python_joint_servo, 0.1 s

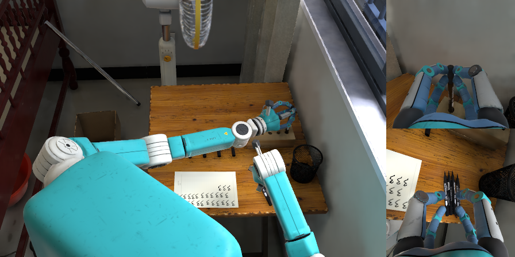R joints 50 17 -36 103 29 -98 137, 521 -56 754, 44 19 -88, 21 -97 -11, 30, tips 0 -21 123, 22 0 123, 0 22 123, -22 0 123. L joints 63 2 -31 41 -72 -13 -120, 769 4 820, 94 -35 1, -26 -65 71, 12, tips 0 13 122, 13 0 122, 0 -13 121, -13 0 121. Torso joints 295. Base. Camera -204 -346 1773, 53 43 -73, 62 -78 0
right.servo_j([0.870, 0.296, -0.624, 1.803, 0.500, -1.705, 2.384])
right.gripper.move(0.030)
right.move_thumb(0.000, -0.021, 0.123)
right.move_index(0.022, 0.000, 0.123)
right.move_middle(0.000, 0.022, 0.123)
right.move_ring(-0.022, 0.000, 0.123)
left.servo_j([1.093, 0.044, -0.533, 0.713, -1.262, -0.232, -2.086])
left.gripper.move(0.012)
left.move_thumb(0.000, 0.013, 0.122)
left.move_index(0.013, 0.000, 0.122)
left.move_middle(0.000, -0.013, 0.121)
left.move_ring(-0.013, 0.000, 0.121)
torso.move(0.295)
base.move(0.000, 0.000, 0.000)

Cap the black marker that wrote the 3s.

right.move_ring(-0.022, 0.000, 0.122)
left.servo_j([1.094, 0.041, -0.536, 0.700, -1.308, -0.232, -2.039])
left.gripper.move(0.000)
left.move_thumb(0.000, -0.010, 0.107)
left.move_index(-0.018, 0.003, 0.098)
left.move_middle(0.002, 0.015, 0.101)
left.move_ring(0.016, 0.003, 0.099)
